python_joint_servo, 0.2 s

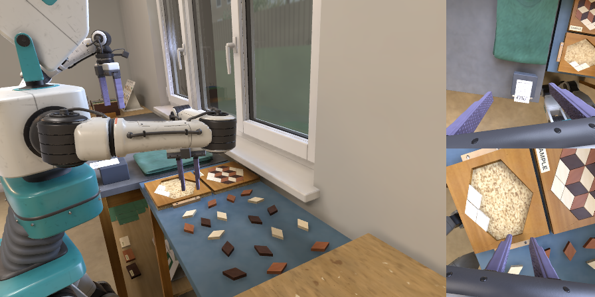R joints 83 28 -90 101 -97 88 25, 438 -85 53, 1 1 -100, 75 -66 0, 40. L joints 126 63 -96 99 -68 113 -140, 400 347 316, 0 0 -100, 0 -100 0, 128. Torso joints 334. Base. Camera -97 -848 505, 64 69 -33, 72 -69 -6
right.servo_j([1.450, 0.486, -1.570, 1.764, -1.690, 1.529, 0.433])
right.gripper.move(0.040)
left.servo_j([2.206, 1.101, -1.674, 1.736, -1.193, 1.974, -2.444])
left.gripper.move(0.128)
torso.move(0.334)
base.move(0.000, 0.000, 0.000)

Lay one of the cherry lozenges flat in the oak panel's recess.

right.servo_j([1.442, 0.602, -1.573, 1.768, -1.694, 1.518, 0.296])
